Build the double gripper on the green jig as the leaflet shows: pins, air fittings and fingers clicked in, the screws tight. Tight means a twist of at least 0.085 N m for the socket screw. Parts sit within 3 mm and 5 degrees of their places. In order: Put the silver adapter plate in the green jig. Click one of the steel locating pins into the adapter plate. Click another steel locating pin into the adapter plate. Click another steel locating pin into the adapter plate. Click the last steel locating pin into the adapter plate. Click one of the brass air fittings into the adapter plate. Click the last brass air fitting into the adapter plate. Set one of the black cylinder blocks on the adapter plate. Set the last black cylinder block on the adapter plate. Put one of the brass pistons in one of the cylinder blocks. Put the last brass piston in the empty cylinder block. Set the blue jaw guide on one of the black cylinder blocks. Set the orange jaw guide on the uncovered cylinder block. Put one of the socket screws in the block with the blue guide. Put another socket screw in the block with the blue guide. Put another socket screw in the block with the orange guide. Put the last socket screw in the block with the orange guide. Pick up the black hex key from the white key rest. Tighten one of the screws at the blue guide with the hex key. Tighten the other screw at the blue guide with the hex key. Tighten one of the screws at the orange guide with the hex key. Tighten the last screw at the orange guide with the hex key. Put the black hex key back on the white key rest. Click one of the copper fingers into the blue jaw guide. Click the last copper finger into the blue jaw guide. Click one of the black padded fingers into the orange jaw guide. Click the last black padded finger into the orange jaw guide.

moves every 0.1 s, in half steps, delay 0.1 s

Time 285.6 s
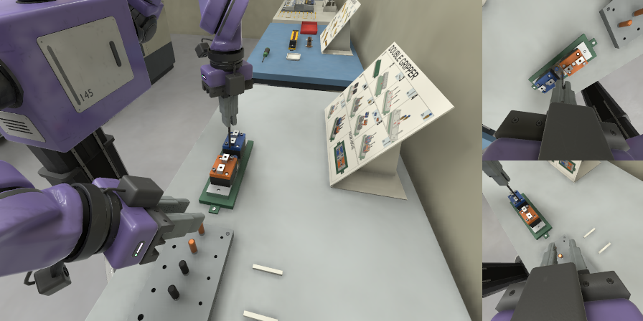C543 R480574300549571551572501431027e372543254 L493575362501600498417499445005e468481434

L505500487500358500500
L503504493500358500500
L501504496498358499500e447488449
L501506498499358497500e468496466
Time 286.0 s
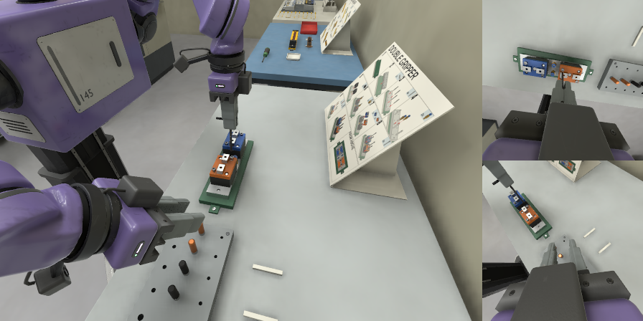C543 R480574300549571551572501431027e372543254 L494575360502600500496500400005e454476421

L500508500498362499500e491500484
L501510503500380500500e498502488
L501510503500408500500e504504495
L499506502500444500500e505504498
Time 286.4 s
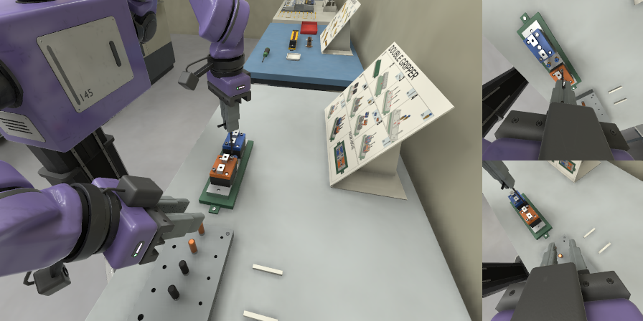C543 R481574300549571551572501431027e372543254 L494577360502600502564500423005e453476418

hold
hold
L499500502500498500500
hold
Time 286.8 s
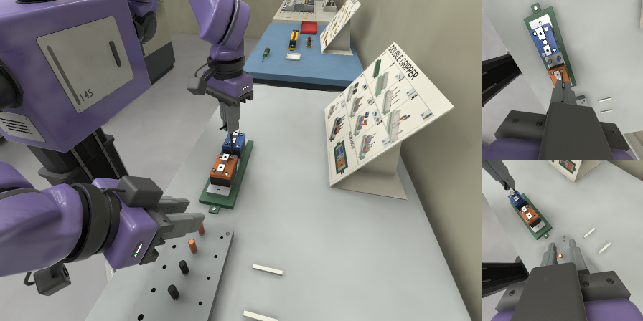C543 R480574300549571551572501431027e372543254 L494577360502600502572499431005e454477418

L500500500
hold
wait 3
L499508502
L497516501502500501500
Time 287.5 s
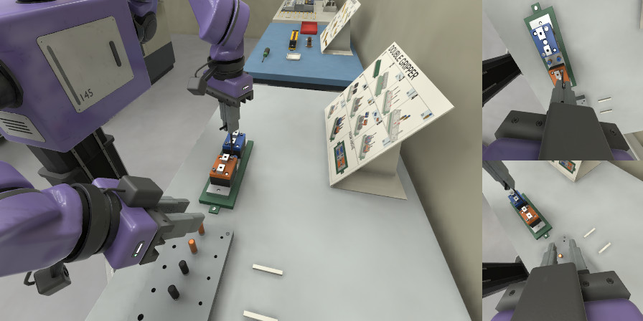C543 R480574300549571551572501431027e372543254 L494577360502600502573499431005e453477418

L497520501
L498516499
L500514500
L500512500
